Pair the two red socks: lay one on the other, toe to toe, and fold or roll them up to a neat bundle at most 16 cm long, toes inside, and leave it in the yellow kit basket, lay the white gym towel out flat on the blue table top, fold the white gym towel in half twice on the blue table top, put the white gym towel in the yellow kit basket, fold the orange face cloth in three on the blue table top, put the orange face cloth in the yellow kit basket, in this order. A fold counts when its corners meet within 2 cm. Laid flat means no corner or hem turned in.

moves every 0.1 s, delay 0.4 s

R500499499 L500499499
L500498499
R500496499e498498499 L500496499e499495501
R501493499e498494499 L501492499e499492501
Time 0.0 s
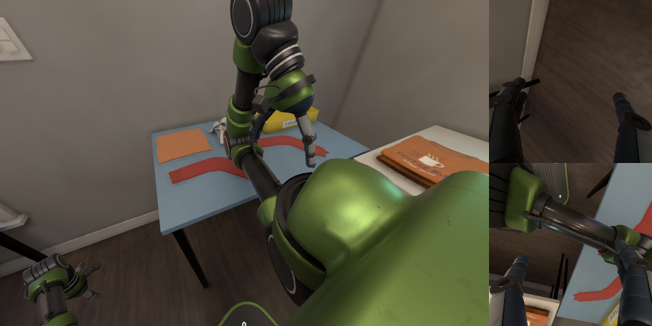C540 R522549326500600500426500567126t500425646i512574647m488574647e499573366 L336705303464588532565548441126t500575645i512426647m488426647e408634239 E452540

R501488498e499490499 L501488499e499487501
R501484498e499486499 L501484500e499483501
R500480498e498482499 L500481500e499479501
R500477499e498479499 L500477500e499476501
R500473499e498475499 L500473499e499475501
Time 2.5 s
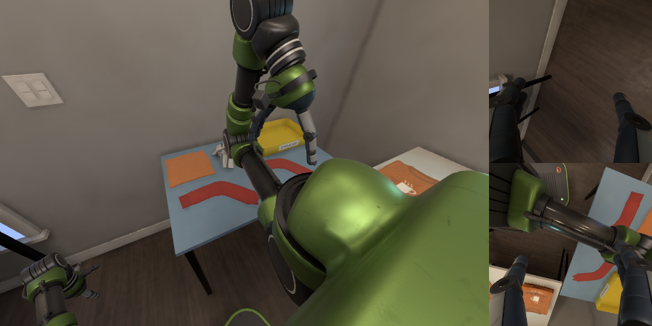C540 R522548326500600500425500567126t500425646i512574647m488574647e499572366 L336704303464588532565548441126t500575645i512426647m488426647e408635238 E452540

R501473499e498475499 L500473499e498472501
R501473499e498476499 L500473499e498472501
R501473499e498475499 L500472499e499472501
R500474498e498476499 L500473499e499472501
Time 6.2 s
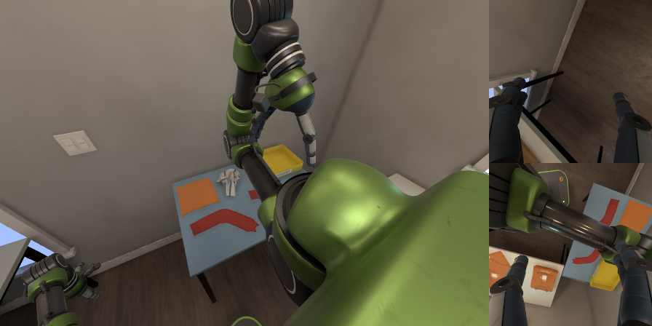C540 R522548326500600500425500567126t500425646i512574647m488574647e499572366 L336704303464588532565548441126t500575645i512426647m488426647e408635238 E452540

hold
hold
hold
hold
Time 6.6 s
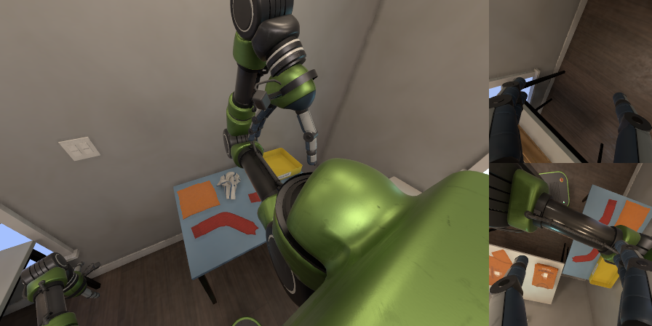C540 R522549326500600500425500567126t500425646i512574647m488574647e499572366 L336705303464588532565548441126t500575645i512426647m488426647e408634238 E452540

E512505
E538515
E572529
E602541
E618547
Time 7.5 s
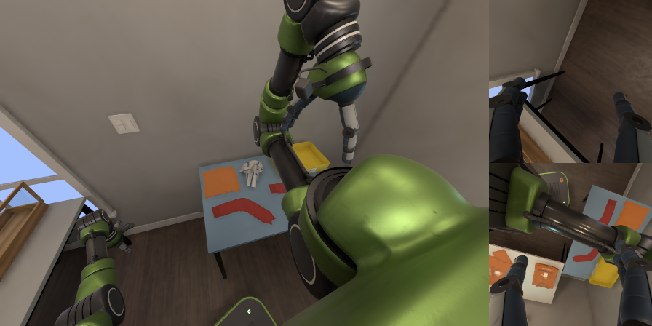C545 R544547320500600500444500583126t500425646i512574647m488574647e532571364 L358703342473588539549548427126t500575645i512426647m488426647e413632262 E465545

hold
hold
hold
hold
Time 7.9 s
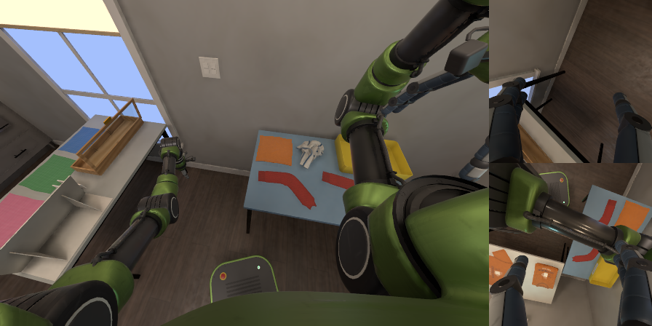C555 R578544296500600500483500599126t500425646i512574647m488574647e585568342 L418700394492588547515548413126t500575645i512426647m488426647e434629298 E490555

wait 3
R499500499499499500500
R499501499498498500500
R499502500496498501500
R498503500494497501500
R498504501492496502500
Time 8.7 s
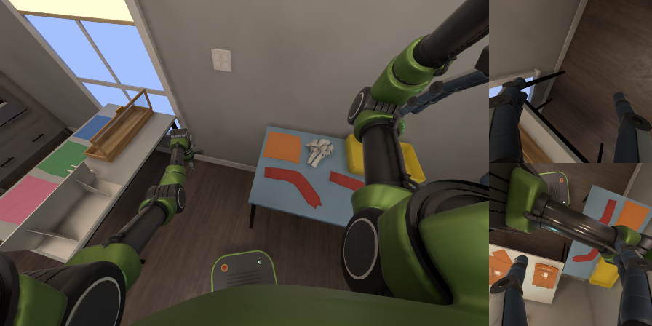C556 R580544294500600500487500599126t500425646i512574647m488574647e589568339 L424700398494588547511548413126t500575645i512426647m488426647e437629301 E492556

R497505502491495502500
R497506503489494502500
R496507503488492502500
R496508503486491502500
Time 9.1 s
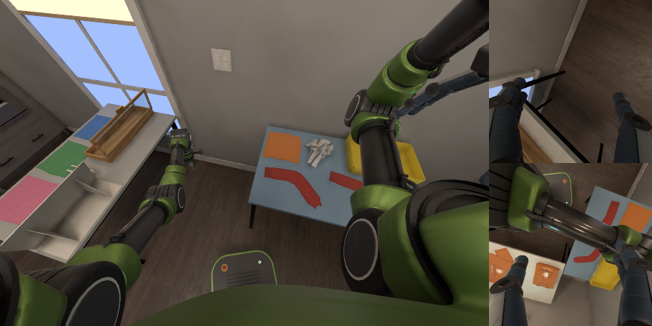C556 R580545294499600496485504599126t500425646i512574647m488574647e588571339 L424700398494588547511548413126t500575645i512426647m488426647e437629301 E492556

R496508504484491503500
R495509505483490503500
R495510506481489502500
R495511507480488502500
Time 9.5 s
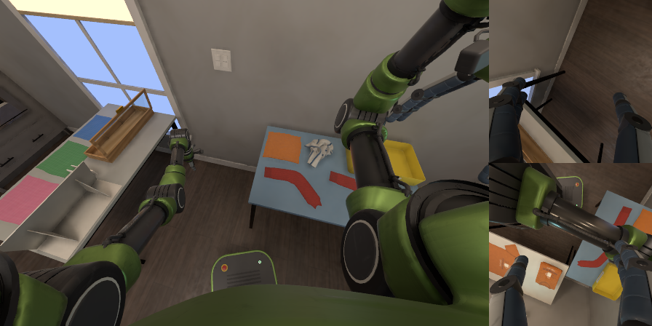C556 R579547295497598481476518595126t500425646i512574647m488574647e581580340 L424700398494588547511548413126t500575645i512426647m488426647e437629301 E492556

R494512508478487502500
R493513509477486502500
R493514510476485501500
R492514512475484501500
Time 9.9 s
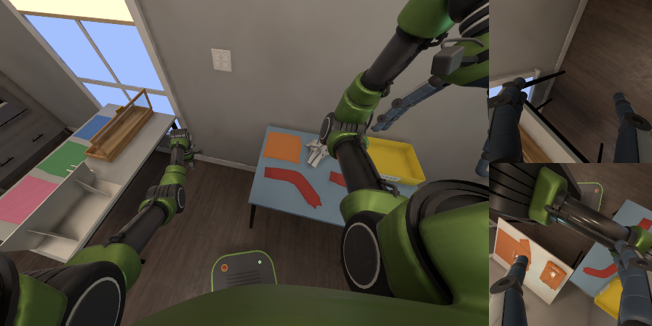C556 R578550297497593463465534588126t500425646i512574647m488574647e575589339 L424700398494588547511548413126t500575645i512426647m488426647e437629301 E492556

R492515513473483500500
R490517514472483499500
R489519516471482499500
R488521517470481498500
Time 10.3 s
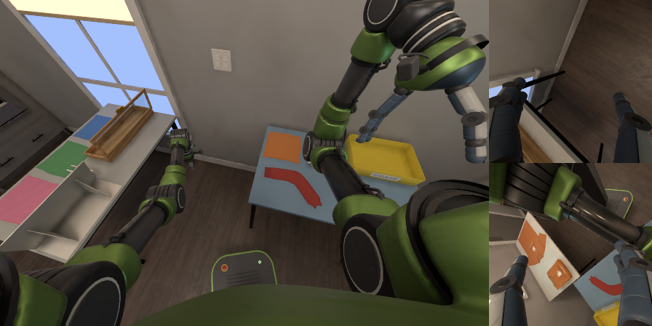C556 R576554299503580440452554569126t500425646i512574647m488574647e564604334 L424700397494588547511548413126t500575645i512426647m488426647e437629301 E492556

R487522518469480497500
R485525519468480496500
R483528520468480495500
R481532520467479495500
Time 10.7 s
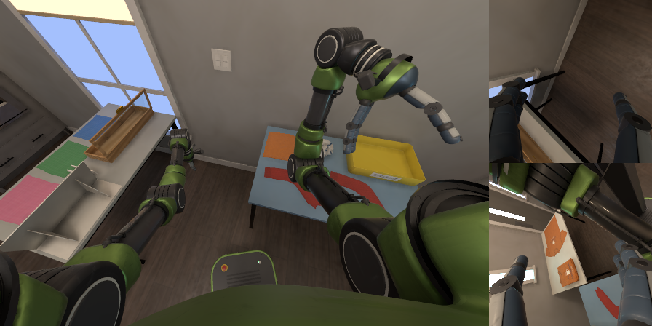C556 R573559304518556419441572536126t500425646i512574647m488574647e553621324 L424700397494588547511548413126t500575645i512426647m488426647e437629301 E492556

R479535519467479494500
R477538518466478492500
R476542517466478491500
R475547515466478490500
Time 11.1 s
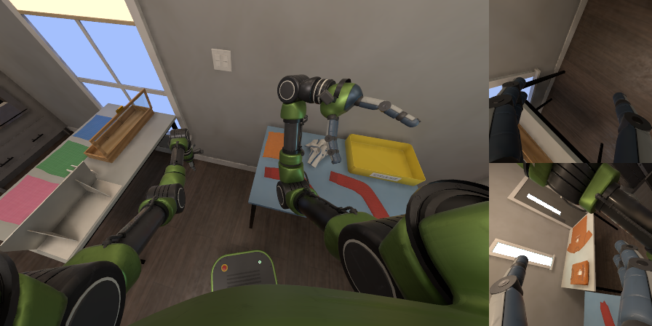C556 R569567311540521411440580492126t500425646i512574647m488574647e545637306 L424700397494588547511548413126t500575645i512426647m488426647e437629301 E492556

R474551512466478489500
R472555510466476486500
R466557512466470481500
R450558522468459474500
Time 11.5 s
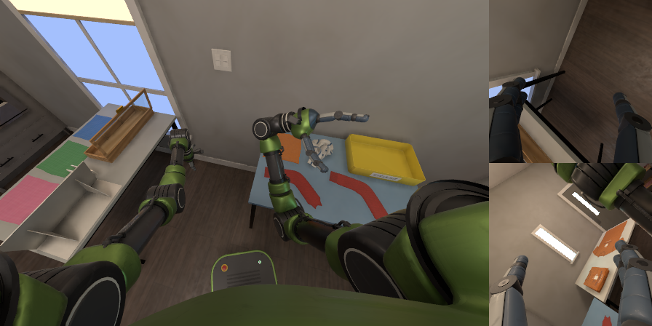C556 R562579319562482424455572446126t500425646i512574647m488574647e544649283 L424700398494588547511548413126t500575645i512426647m488426647e437629301 E492556

R430557532472448469500
R413560537475441470500
R404569534473439473500 L500499499
R400584523468441475500
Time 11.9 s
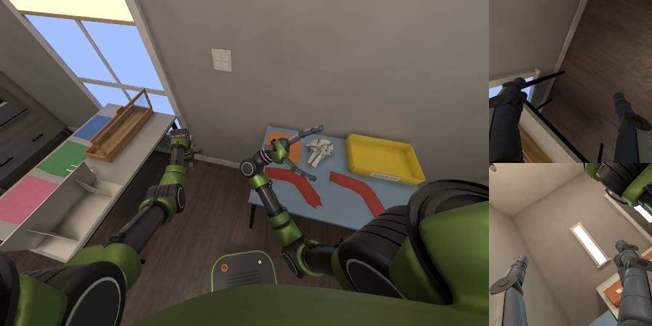C556 R550599326574441467493542410126t500425646i512574647m488574647e554655253 L424700398494588547511548413126t500575645i512426647m488426647e437629302 E492556

R403601509463444476500
R413613497459449480500
R431615494454456486500
R450607498450466495500
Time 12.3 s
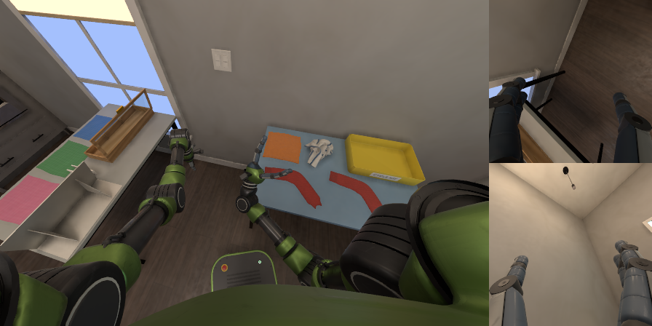C556 R520620340548419535563504422126t500425646i512574647m488574647e564654243 L424700398494588547511548413126t500575645i512426647m488426647e437629302 E492556

R467591506448477503500
R478574511448487510500
R485560511449494514500
R489551507450499516500
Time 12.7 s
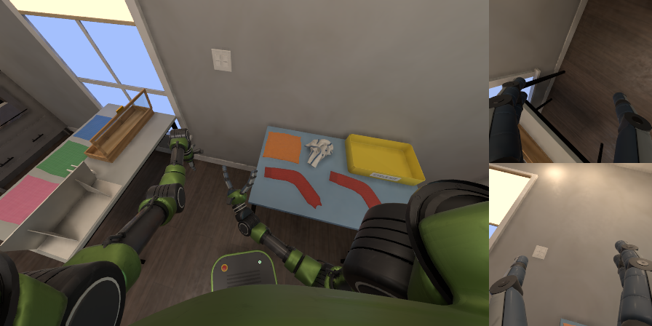C556 R493654342502439579589465471126t500425646i512574647m488574647e570653239 L424700398494588547511548413126t500575645i512426647m488426647e437629302 E492556

R492546500451502515500
R495542494453504514500
R497539488454507512500
R498535482455508511500
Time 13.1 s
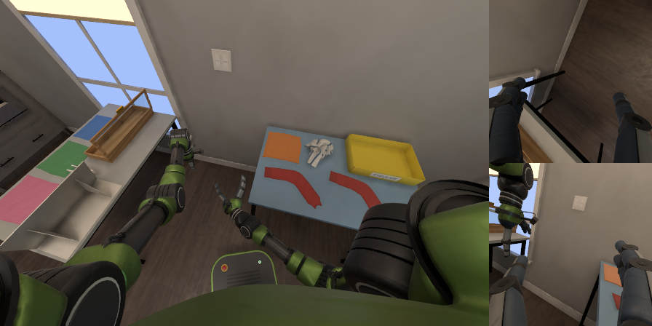C556 R483684345485494599594470512126t500425646i512574647m488574647e570653239 L424700398494588547511548413126t500575645i512426647m488426647e437629302 E492556

R499530477457509509500
R501525473458510508500
R502519470460511506500
R504514469462512505500
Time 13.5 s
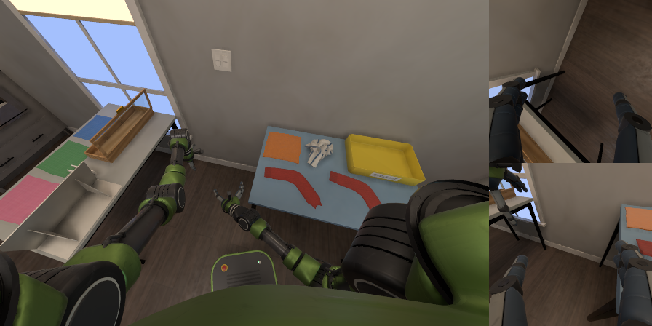C556 R481701344485545588598497519126t500425646i512574647m488574647e567653240 L424700398494588547511548413126t500575645i512426647m488426647e437629302 E492556

R505509468465512503500
R506506468467512502500
R506502469469511501500
R506498470471511500500
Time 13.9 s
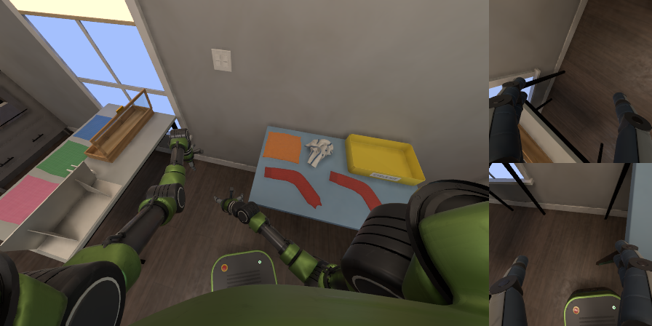C556 R481711335486581557599513505126t500425646i512574647m488574647e565654242 L424700398494588547511548413126t500575645i512426647m488426647e437629302 E492556

R506496471473511499500
R506494473475511498500
R506493476478510498500
R505491478480509497500
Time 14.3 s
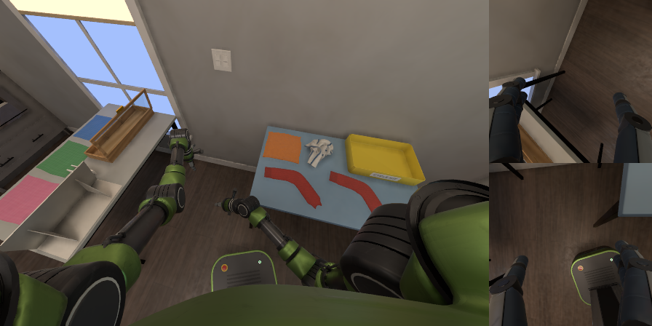C556 R483714322489598518597514483126t500425646i512574647m488574647e562654243 L424700398494588547511548413126t500575645i512426647m488426647e437629302 E492556

R505491481482508497500
R505491483484508497500
R505492485487507498500
R504493487489506498500
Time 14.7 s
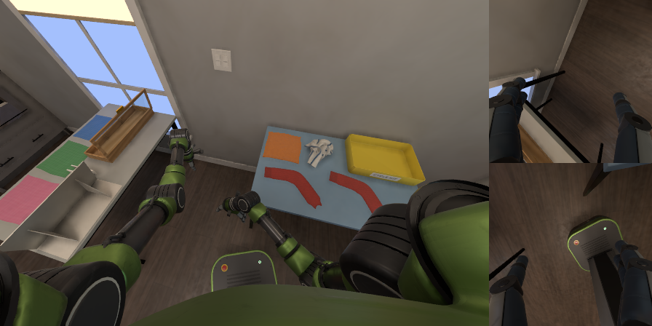C556 R485713313491599493595507469126t500425646i512574647m488574647e561654244 L424700398494588547511548413126t500575645i512426647m488426647e437629302 E492556

R503494489491504498500
R502495492493503498500
R501496494495502499500
hold
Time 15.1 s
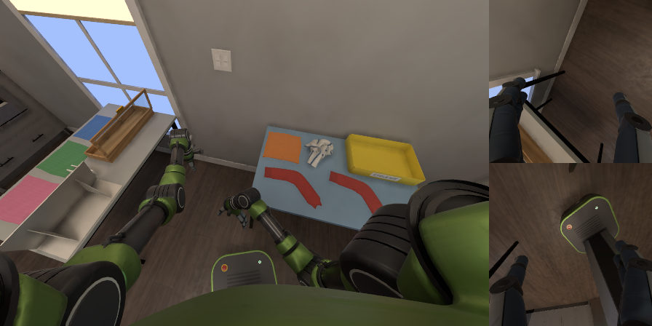C556 R487710307492596475591497459126t500425646i512574647m488574647e560654245 L424700398494588547511548413126t500575645i512426647m488426647e437629302 E492556

R501498498499501500500
R501499499
hold
hold
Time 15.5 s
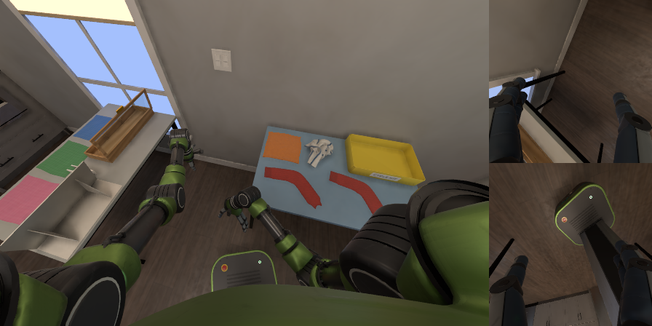C556 R487708304493594466589491456126t500425646i512574647m488574647e560655246 L424700398494588547511548413126t500575645i512426647m488426647e437629302 E492556

hold
hold
hold
hold
hold
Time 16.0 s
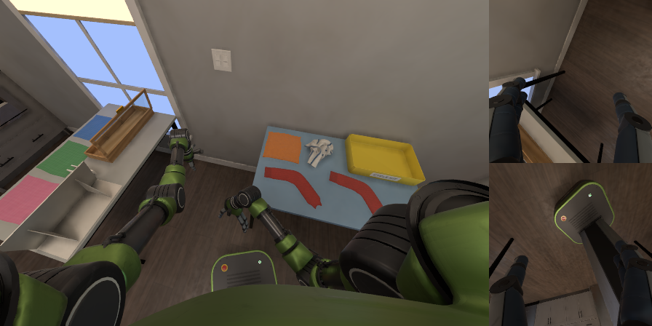C556 R487708303493594465589490455126t500425646i512574647m488574647e560655246 L424700398494588547511548413126t500575645i512426647m488426647e437629302 E492556

R500499498t500507500i500493500m500493500 L494503490501491498500t500493500i500507500m500507500
Rt500512500i500488500m500488500 L486508479501481496500t500488500i500512500m500512500
Rt500511500i500489500m500489500 L477515463501468493500t500488500i500512500m500512500
Rt500511499i500490499m500490499 L471518451501459491500t500489500i500511500m500511500
Rt500511500i500489500m500489500 L470520438500452489500t500489500i500511500m500511500
Rt500511500i500489500m500489500 L473519430498449488500t500489500i500511500m500511500
Rt500512500i500488500m500488500 L481516423496448486500t500489500i500511500m500511500
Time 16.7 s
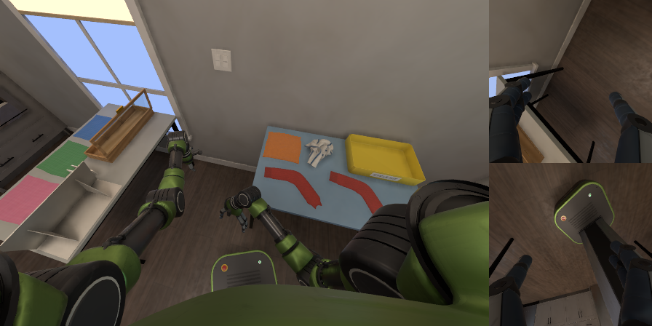C556 R487708303493594465589491455114t500434646i512565647m488565647e560655245 L421702394490588547524548416114t500567646i512435647m488435647e436631299 E492556

Rt500511500i500489500m500489500 L489512419494449485500t500489500i500511500m500511500
Rt500511500i500489500m500489500 L499507416493450483500t500489500i500511500m500511500
Rt500512500i500488500m500488500 L507502415491453482500t500489500i500511500m500511500
R501499499t500512500i500488500m500488500 L515496418490456482500t500489500i500512500m500512500
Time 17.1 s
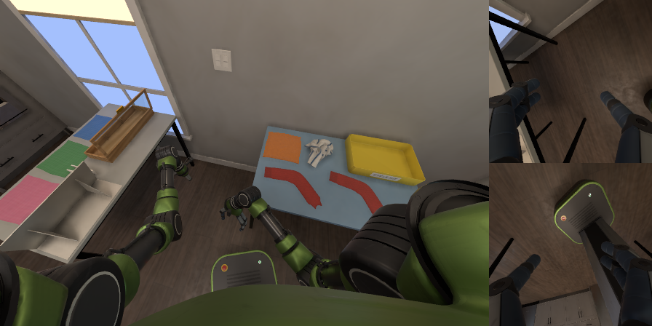C556 R487708303493594465589490455085t500448646i512551647m488551647e560655246 L410709370477591534576539448085t500552646i512449647m488449647e434646277 E492556

Rt500504500i500498500m500498500 L520492424490460482500i500507500m500507500
Rt500508498i500493499m500493499 L520491438491468485500t500492498i500506499m500506499
Rt500503500i500496500m500496500 L517492453493476488500t500497500i500503500m500503500
Rt500508499i500493499m500493499 L511494472495486493500t500492498i500507499m500507499
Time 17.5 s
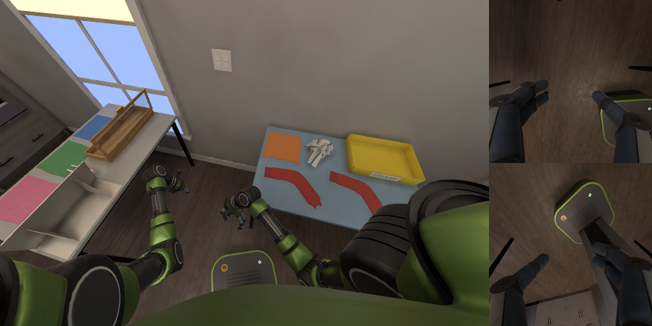C556 R487708303493594465589490455062t500460646i512539647m488539647e560655246 L411711344481597515598520492063t500541646i512460647m488460647e437652260 E492556

Rt500519495i500485497m500485497 Lt500482495i500515497m500515497
Rt500504500i500497500m500497500 Lt500496500i500503500m500503500
Rt500496501i500502501m500502501 Lt500505502i500498501m500498501
Lt500510503
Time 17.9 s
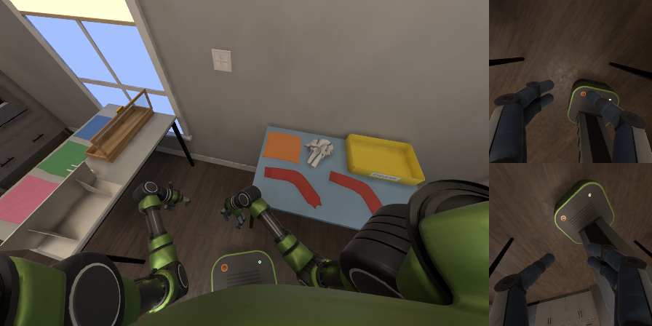C556 R487707304493594465589491455048t500468645i512532646m488532646e560655246 L417708324495600501596504527048t500533645i512467646m488467646e443655243 E492556

hold
hold
Li500499500m500499500
L501499498
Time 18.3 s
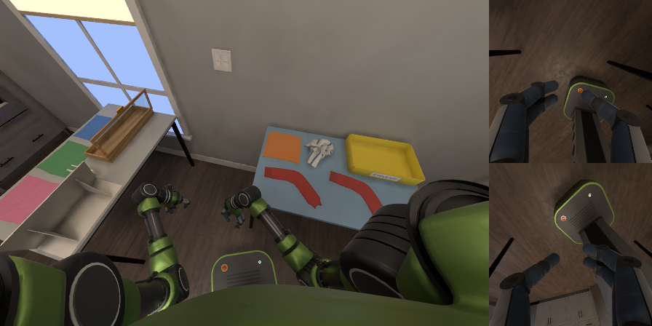C556 R487707303493594465589490455040t500471645i512529646m488529646e560655246 L418708322497600499595503530040t500529645i512472647m488472647e444655241 E492556

hold
hold
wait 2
B502494495
B505483485
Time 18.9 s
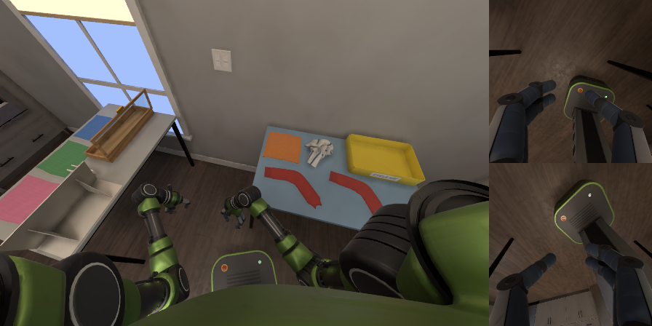C556 R487707303493594465589490455043t500469645i512530647m488530647e560655246 L418708321497600499595503530044t500531645i512470647m488470647e444655241 E492556

R502500500499500500500 L502499500500500500500 B509470475
B512459466
B515450458
B516443452
B517439448
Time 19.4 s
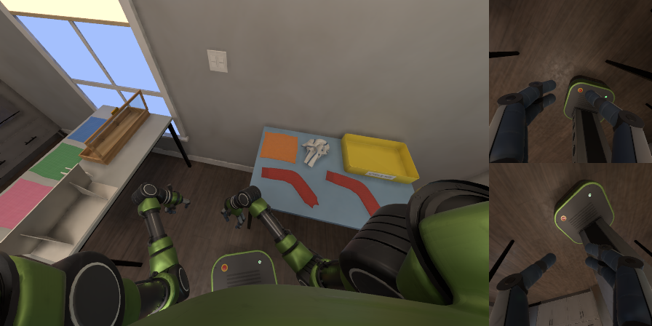C556 R489707304493594466589490455043t500469645i512530647m488530647e561655247 L419708322498600499595503530044t500531645i512470647m488470647e445655241 E492556

B517437447
B517438447
B516441450
B514447455
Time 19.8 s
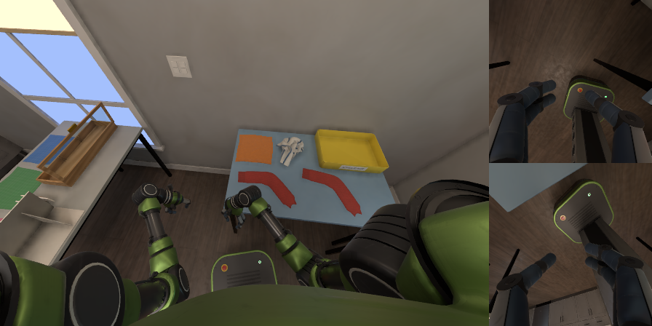C556 R488708303493593464589490455043t500469645i512530647m488530647e556655245 L418708321497600499595503530044t500531645i512470647m488470647e441655238 E492556

B512456462
B510466470
B507477480
B504489491
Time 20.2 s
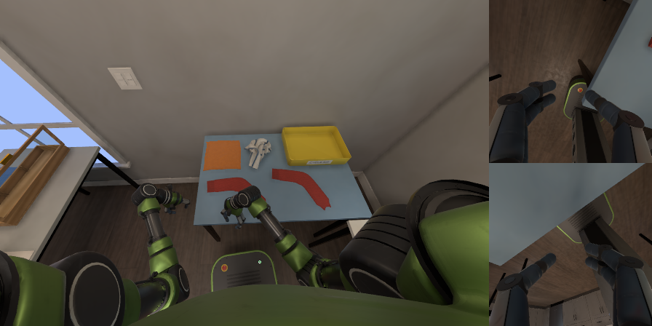C556 R487708303493593464589490455043t500469645i512530647m488530647e559655246 L417708321497600499595503530044t500531645i512470647m488470647e443655240 E492556

B507495498
B519493500
B533486500
L503501505 B543481500
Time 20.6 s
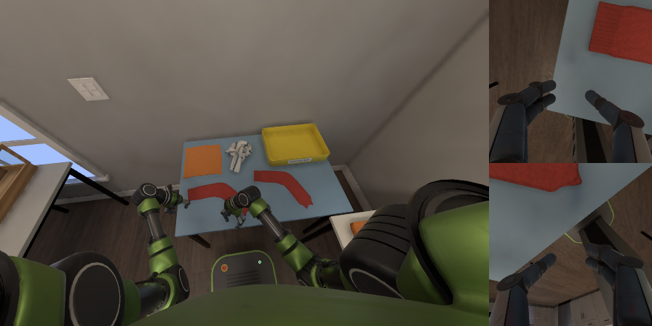C556 R486707303492593464589490455043t500469645i512530647m488530647e557655246 L417708321497600499595504530044t500531645i512470647m488470647e441655239 E492556

B547478501
B545479500
B536483500
B522490500
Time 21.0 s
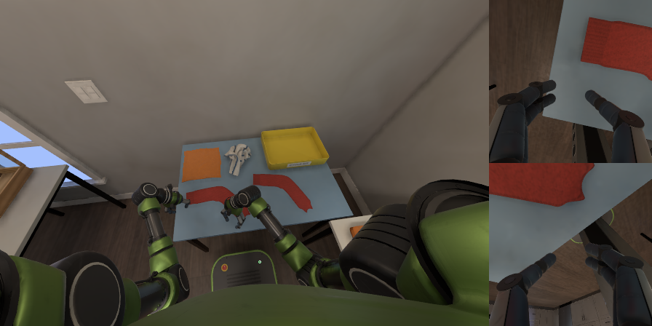C555 R488707305493594465589490455043t500469645i512530647m488530647e561655248 L419708323498600500595502530044t500531645i512470647m488470647e445655242 E492556

hold
hold
hold
hold
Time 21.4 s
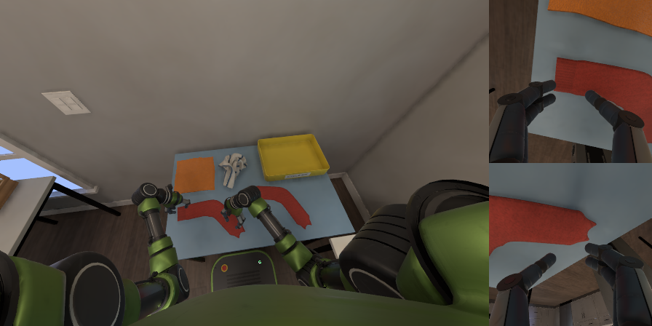C556 R487708301492593464589490455043t500469645i512530647m488530647e558654243 L417708319497600498595504530044t500531645i512470647m488470647e443655237 E492556

hold
hold
hold
hold
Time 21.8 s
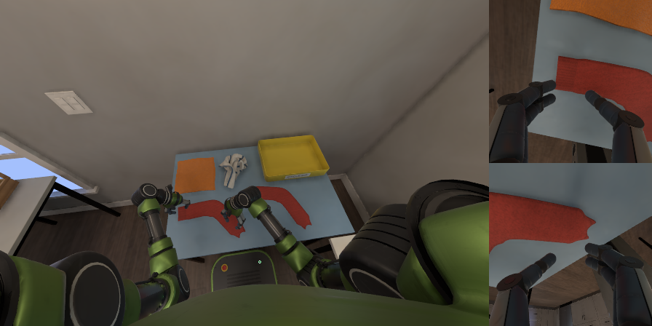C556 R488707304493593465589490455043t500469645i512530647m488530647e560655248 L418708322497600500595503530044t500531645i512470647m488470647e445655242 E492556

hold
hold
hold
hold
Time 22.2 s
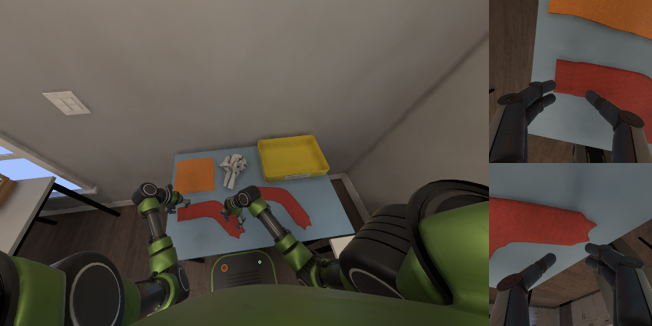C556 R487708303493593464589490455043t500469645i512530647m488530647e559655246 L418708321497600499595503530044t500531645i512470647m488470647e444655240 E492556

R501508500502499500500 L501508500500501500500
R502516499505498499500 L502516499500503500500
R502523498507497498500 L502523499500504500500
R502525498508497498500 L502524500500504500500
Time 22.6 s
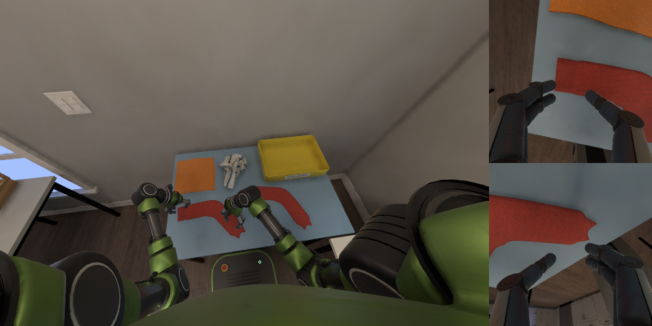C556 R487708304493593465589490455043t500469645i512530647m488530647e560655247 L418708322497600499595503530044t500531645i512470647m488470647e444655241 E492556

R502526498508497498500 L502525501500504500500
R502525499508497499500 L502525501500504500500
R502525499508497499500 L502524501
R502523499507497499500 L502522500501503500500
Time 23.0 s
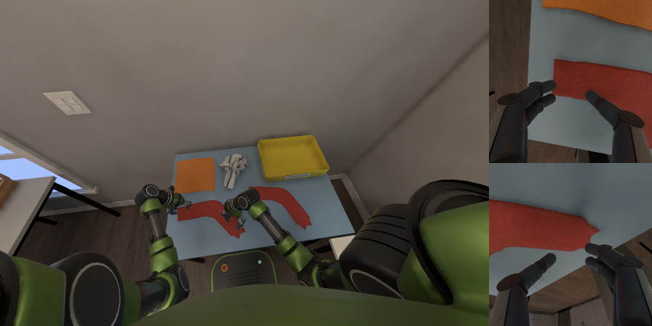C556 R488713303495595469590491457043t500469645i512530647m488530647e560654246 L418714322497600499596503527044t500531645i512470647m488470647e444655241 E492556

R502516498505498499500 L501515500
hold
hold
Rt500499501
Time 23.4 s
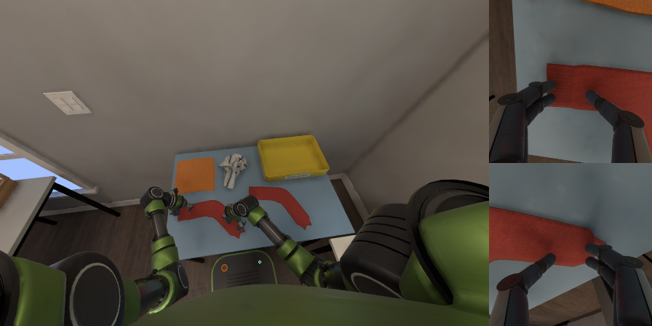C556 R488722304498598478591493459043t500469645i512530647m488530647e562654244 L419722322497600499597503523044t500531645i512470647m488470647e443655243 E492556

hold
hold
R500503500t500504501i500495500m500495500 L501502499t500496501i500505500m500505500
Rt500504500 L502502499
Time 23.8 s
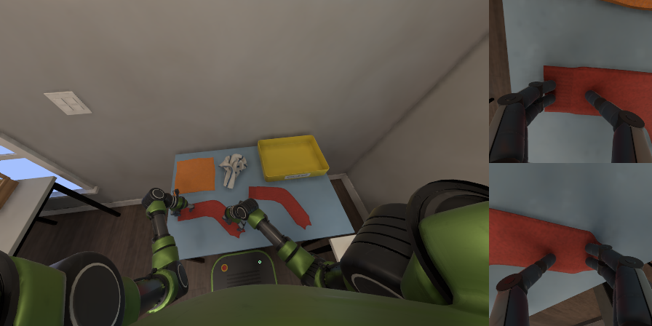C556 R488724304498598482592494460043t500469645i512530647m488530647e562654244 L419725323498600500598502521043t500531645i512470647m488470647e442655244 E492556

R499503500t500505500i500495500m500495500 L503502500t500496500i500505500m500505500
R500503500t500505500i500495500m500495500 L503503500499500501500t500495500i500505500m500505500
R500503500i500495500m500495500 Lt500495500i500505500m500505500
R500503500t500504500i500495500m500495500 L502502499i500505500m500505500
R500503500t500505500i500495500m500495500 L502503499500500501500t500498500i500505500m500505500
R499503500i500495500m500495500 L502503499t500501500i500505500m500505500
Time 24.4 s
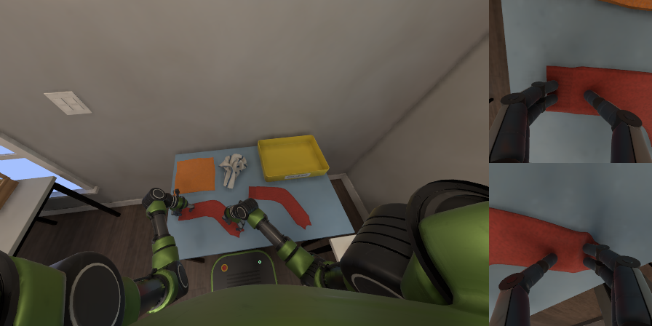C556 R488724304498598482592495461037t500472645i512526647m488526647e562654245 L419725323498600500598502521037t500528646i512474647m488474647e443655244 E492556

Rt500505500i500495500m500495500 L502503499t500501500i500505500m500505500
R499503500t500505500i500494500m500495500 L502502500i500505500m500505500
Ri500494500m500495500 L503502500i500505500m500505500
R499503500t500505500i500494500m500495500 L504502500i500506500m500505500
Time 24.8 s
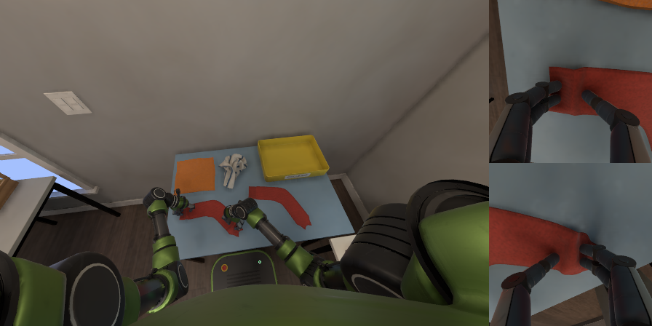C556 R487724305498598482592495460027t500476645i512521647m488519647e562654245 L420725323498600500598502521028t500525645i512480647m488480647e443655244 E492556

R499502500t500505500i500494500m500495500 Li500506500m500506500
R498502500i500499499m500495500 L504502499i500506500m500506500
R498501500t500505500m500495500 L504501499i500506500m500506500
R498501500t500505500m500495500 Li500506500m500506500
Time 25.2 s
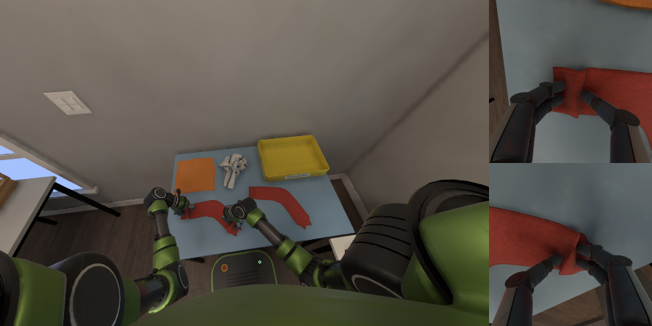C556 R486724305498598482592494460018t500480645i512517647m488514647e561654246 L421725323497600500598503521022t500524645i512485647m488485647e443655244 E492556

R499500499m500494500 L503500499i500506500m500506500
Rt500505500m500494500 Li500506500m500506500
Rt500505500m500494499 L502500499i500506499m500506499
Rt500505500m500495499 Lt500500501i500502499m500502499
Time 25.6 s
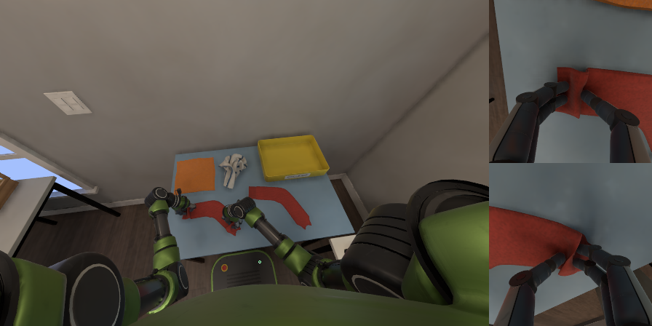C556 R486724305499598482592494460010t500485645i512516647m488508647e561655247 L422725323497600500598503521016t500524645i512491647m488490647e443655243 E492556

R501500499t500506500 Lt500494499i500505498m500504498
Rt500504498i500498500m500495498 Lt500490497i500507496m500507496
Rt500509496i500493499m500490496 Lt500487496i500509496m500509496
Rt500514493i500489497m500486494 Li500508496m500508496
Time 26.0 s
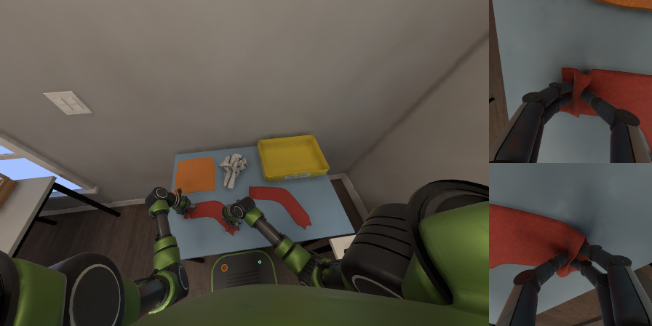C556 R485724305499598481592494460005t500489646i512516646m488504648e561655247 L422724323497600499598503521012t500525645i512496647m488496647e443655243 E492556

Lt500493498m500506498
R501499499m500486494 Lt500493498
R501489502 L501489502501500500500
R502475506 L502474506502500500500i500506498
